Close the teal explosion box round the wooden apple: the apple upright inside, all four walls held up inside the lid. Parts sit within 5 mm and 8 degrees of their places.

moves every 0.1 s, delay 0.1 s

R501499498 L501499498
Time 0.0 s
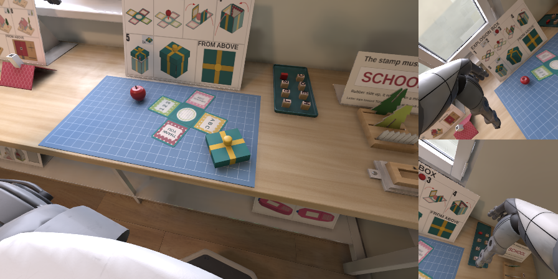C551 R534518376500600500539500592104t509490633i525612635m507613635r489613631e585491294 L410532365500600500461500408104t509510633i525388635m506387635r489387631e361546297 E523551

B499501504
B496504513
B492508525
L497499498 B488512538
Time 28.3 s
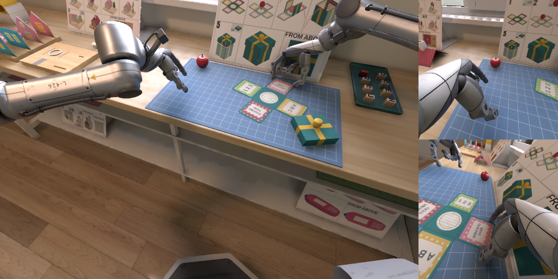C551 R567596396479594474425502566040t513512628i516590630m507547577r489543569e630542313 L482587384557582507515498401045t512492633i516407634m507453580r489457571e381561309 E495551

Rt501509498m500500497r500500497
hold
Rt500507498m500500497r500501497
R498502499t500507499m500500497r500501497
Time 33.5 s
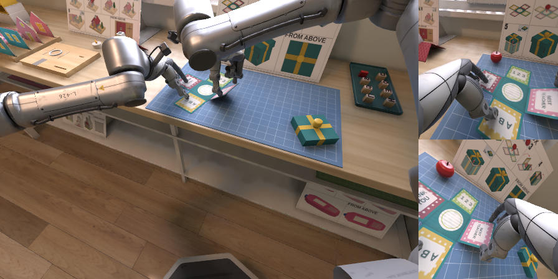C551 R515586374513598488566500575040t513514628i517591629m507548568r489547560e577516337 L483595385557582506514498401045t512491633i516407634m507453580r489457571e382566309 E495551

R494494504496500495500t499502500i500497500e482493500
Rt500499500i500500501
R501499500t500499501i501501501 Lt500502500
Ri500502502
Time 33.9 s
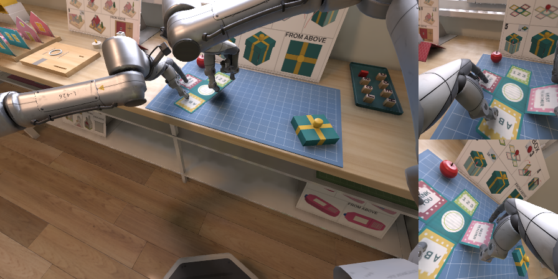C551 R513584375519597484566500575040t513513628i517591630m507548568r489547560e569512337 L483595385557582506515498401045t512492633i516407634m507453580r489457571e382566309 E495551

Rt499496504i500504504m500499505r500498504
Rt499496504i499502504m500498508r500497507
Rm500499509r500497507
Rm500500507r500499506
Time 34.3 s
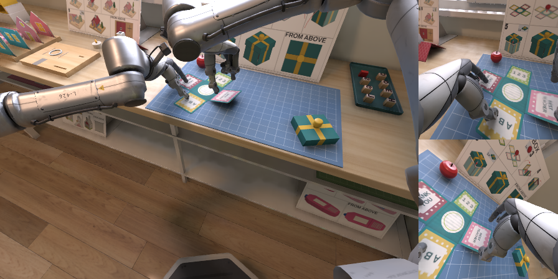C551 R513584375519597484566500575046t512509632i516595634m507547574r489544565e569512337 L483595385557582507515498401046t512492633i516407634m507453580r489457571e382566309 E495551

Ri500499500m500500505r500500504
Rm500500503r500500503
hold
hold
hold
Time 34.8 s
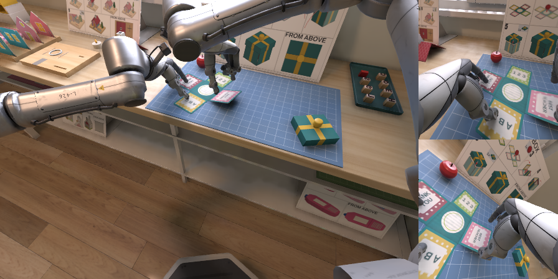C551 R513584375519597484566500575045t512509633i516594634m507547580r489544571e569512337 L483595385557582507515498401046t512492633i516407634m507453580r489457571e382566309 E495551

hold
R502499499
hold
hold
hold
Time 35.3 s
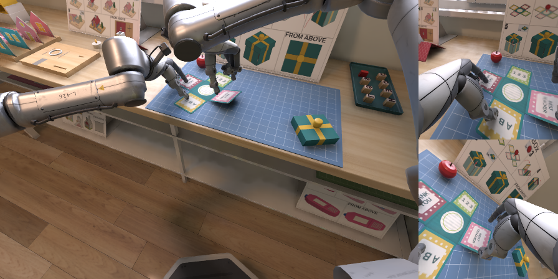C551 R514584375518597484566500575046t512509633i516594634m507547580r489544571e570512337 L483595385557582507515498401046t512492633i516407634m507453580r489457571e382566309 E495551

R512501491505497506500t500501498i500498498e521488492
R524503481510495512500t501504495i500494495e544484485
R531505475512496515500t502507492i500491492
R529510477512499515500t502509491i500490491 Lt500500501
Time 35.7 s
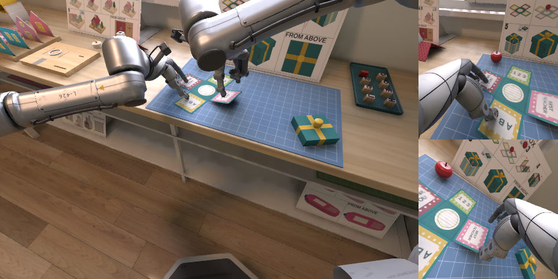C551 R519585371509599494562499578040t513512630i516589631m507547580r489543571e578508334 L483595385557582506515498401046t512492633i516407634m507453580r489457571e382566309 E495551

R522516482511500515500t501507496i500499500e551521490
R516519487510500515500t500504500i500497500m500500499r500500499e542529493
R508520493509500513500t500499500i500499498m500500501r500500501e529527496
R501519498508500510500t500500498
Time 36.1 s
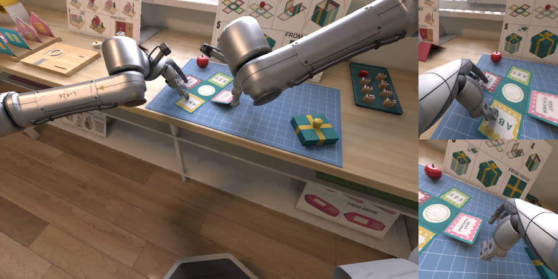C551 R526592365488599510562500579030t514519625i516583627m507547580r489544571e599514329 L483595385557582506514498401046t512492634i516407634m507453580r489457571e382566309 E495551

R494514503505500506500t500501497i500499497m500500501r500500501 Lt500500499
R491506507502500504500t500503498i500498499
R489494509t500499501i500499500
R489485508t500502501i501496500m500500498r500500499 Lt500499500
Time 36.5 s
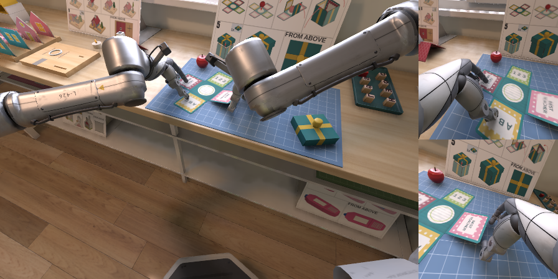C551 R524596367480597516562500579028t515520622i517581623m507547581r489543572e602521330 L483595385557582506514498401047t512493633i516407634m507453580r489457571e382566309 E495551

R487480509t500499500i500499500m500500499
R485478511
R483480513t500503499i500497500m500500499r500500499
R481482514501500500500t500506499i501495499m500500496r500500497
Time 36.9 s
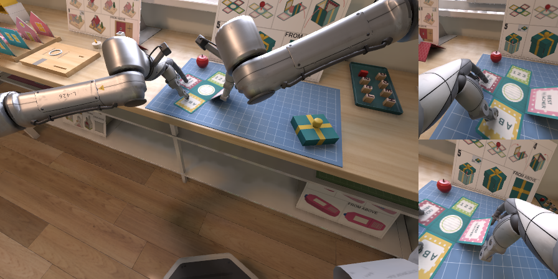C551 R518588372479597516562501579027t515520622i517579623m507547579r489543571e598517331 L483595385557582507514498401046t512492633i516406634m507453580r489457571e382566309 E495551

R480486515t500502500i500501500m500500501r500500501
R480489515i500504500e478495507 Lt500499500
R480493515i499505501e478497507
R480496515
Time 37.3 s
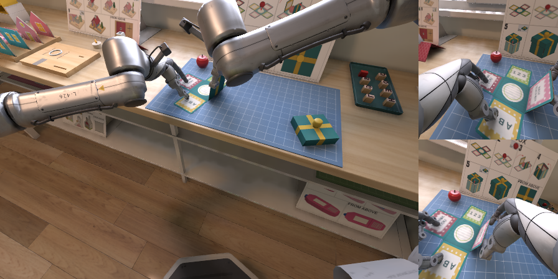C551 R510583378480597516562500578024t515522622i517579623m507547580r489543571e590515333 L483595385557582507515498401046t512492633i516406634m507453580r489457571e382566309 E495551

R480501515i500502501 Lt500499501
R480505516i500501500
R482509515
R484511513i500499500
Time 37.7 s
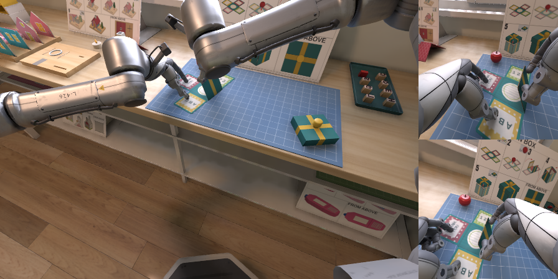C551 R501584385480597516562500578026t515522622i517581624m507547580r489543572e582516336 L483595385557582507515498401046t512492633i516406634m507453580r489457571e382566309 E495551

R489510509i500499500 Lt500499500
R493505505
R498491501i500499500
R500476500t500498500i500501500e499486496
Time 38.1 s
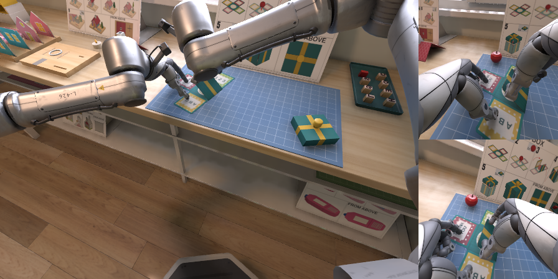C551 R497588388480597516562500578026t515522622i517581624m507547580r489543572e576519338 L483595385557582506515498401046t512492633i516406634m507453580r489457571e382566309 E495551

R501461500500499500500t499494502i500505502e502478492
R503455501500497500500t498490506i500508506e506477490
R507470505500490501500t497488509i500510509
R511489509500483501500t498491508i500508508 Lt500501500
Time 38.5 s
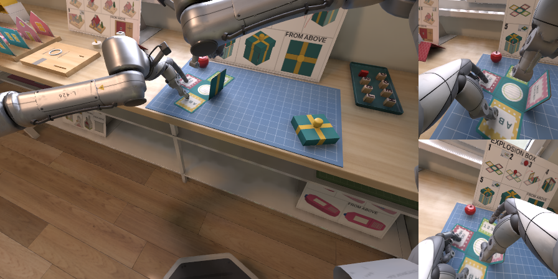C551 R498572389479596516559500581036t513514626i516587628m507547580r489543572e577511335 L483595385557582506515498401045t512491633i516406634m507453580r489457571e382566309 E495551

R515503512500480501500t499494505 L501500500t500501500
R515504512500480502500t500499502 L500498500
R515504511500480502500t500499500 L500497499
R514503510500479502500t500501500
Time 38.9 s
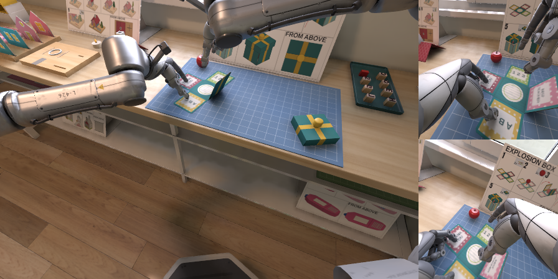C551 R502572393475596509538501592047t512507633i516593634m507547580r489543572e589513333 L483594385557582506515498401046t512492633i516406634m507453580r489457571e382565309 E495551

R514503510500479502500e524509493
R514503511500480502500
R514504512500480502500
R513504511500480502500
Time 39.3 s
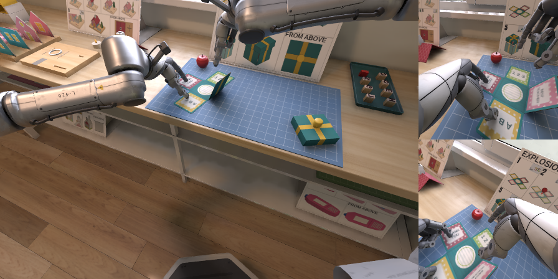C551 R508574398471596500506502600045t512508633i516593634m507547580r489543572e599517329 L483594385557582507515498401046t512492633i516406634m507453580r489457571e382565309 E495551

R513505511500479502500
R512505510500479502500
R510508508500480502500
R507511507500480501500
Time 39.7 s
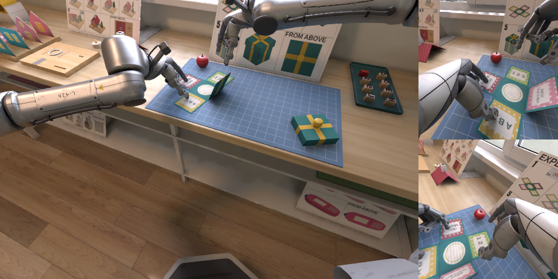C551 R513576402471595491476502597045t512508633i516593634m507547580r489543572e605520327 L483594385557582507515498401046t512492633i516406634m507453580r489457571e382565309 E495551

R505513506500480501500
R503514504500480501500
R503514504500480502500
R503514504500480501500
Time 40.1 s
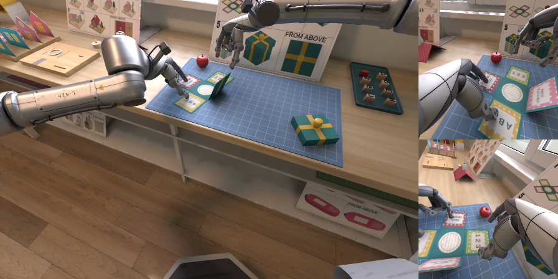C551 R515582404473595482449502586045t512508633i516593634m507547580r489543572e605525329 L483594385557582507515498401046t512492633i516406634m507453580r489457571e382565309 E495551

R503513504500481501500e488519510
R502512503500483501500
R501509502500487501500
R501506500500491501500
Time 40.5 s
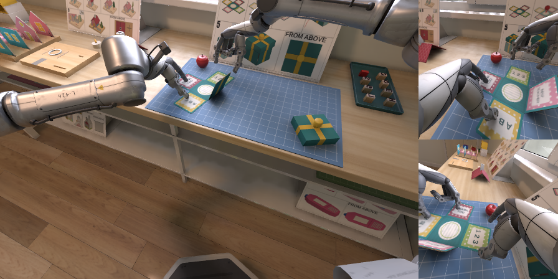C551 R516587406476594476431501572045t512508633i516593634m507547580r489543572e602533332 L483594385557582507515498401046t512492633i516406634m507453580r489457571e382565309 E495551

R500502499500495500500
R500500499
hold
hold
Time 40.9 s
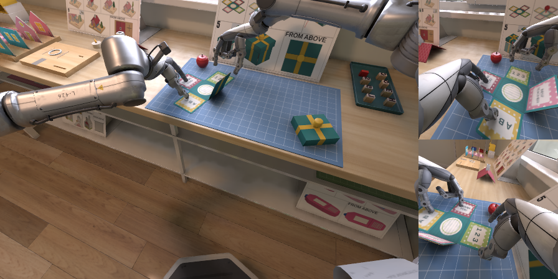C551 R516589406478594474425501566045t512508633i516593634m507547580r489543572e600536334 L483594385557582507515498401046t512492633i516406634m507453580r489457571e382565309 E495551

R501499499
R502499499 L502499499 B500501500
R504499498 L504499499 B501503500
R506499498 L507499498 B502506501
R508499498 L508500498 B502508501
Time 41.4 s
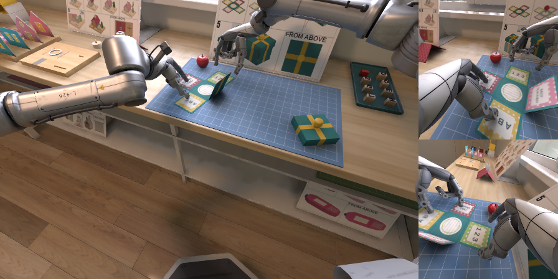C551 R517589406478594474425501566045t512508633i516593634m507547580r489543572e601536333 L483594385557582507515498401046t512492633i516406634m507453580r489457571e382566309 E495551

R510499497 L510500497 B502510501
R513499496 L513499497 B503511501
R515499496 L515498496 B504513501
R515500496 L515499497e511499508 B504514501
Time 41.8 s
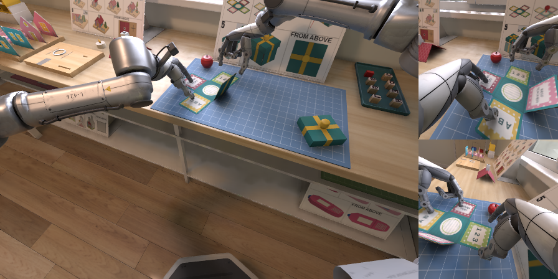C551 R521588405478594474425501566045t512508633i516593634m507547580r489543572e604536332 L488594384557582507515498401046t512492633i516406634m507453580r489457571e385567311 E495551

R516500496 L516499497 B504515501
R517498496 L517499496500501500500 B504516502
R518499496 L517499496 B504516502
R517499496500501500500 L516499496 B504516501
